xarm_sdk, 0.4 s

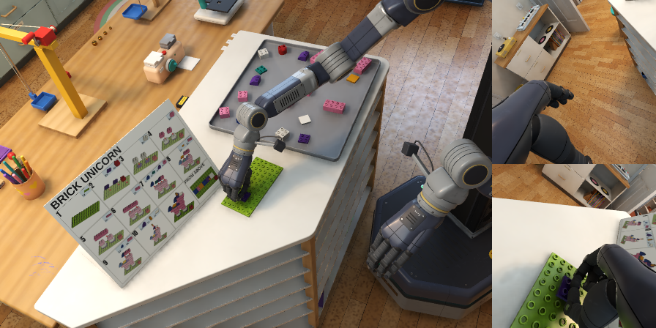R 661 -213 15, 5 3 -100, 89 45 5, 0, tips 18 39 106, 19 52 108, 6 43 74, -10 40 66, -22 39 59. L 516 231 235, 0 0 -100, -100 0 0, 96, tips 15 12 123, 21 -106 124, 4 -106 125, -13 -107 122, -28 -104 102. Base. Camera 909 553 1139, -22 -59 -78, -86 49 -14
right.set_servo_cartesian([661.1, -213.1, 15.0, 176.9, -0.1, 117.0])
right.set_gripper_position(0)
right.move_thumb(17.6, 38.6, 105.7)
right.move_index(19.4, 52.3, 107.9)
right.move_middle(6.4, 43.5, 74.2)
right.move_ring(-9.9, 40.0, 65.8)
right.move_little(-21.6, 39.5, 59.2)
left.set_servo_cartesian([516.0, 231.4, 235.5, 179.9, 0.0, -90.0])
left.set_gripper_position(850)
left.move_thumb(15.1, 12.0, 123.1)
left.move_index(21.1, -105.7, 124.2)
left.move_middle(4.0, -106.2, 125.3)
left.move_ring(-12.5, -106.9, 121.5)
left.move_little(-28.1, -104.4, 102.2)
base.move(0.0, 0.0, 0.0)

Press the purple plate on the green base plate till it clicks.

right.set_servo_cartesian([659.8, -213.0, 1.6, 177.1, -0.1, 117.0])
right.move_thumb(17.6, 41.3, 106.8)
right.move_index(19.5, 51.7, 108.0)
right.move_middle(6.3, 43.5, 74.4)
right.move_ring(-9.9, 40.1, 65.6)
right.move_little(-21.2, 39.6, 58.9)
left.set_servo_cartesian([516.0, 231.5, 235.3, 180.0, 0.0, -90.0])
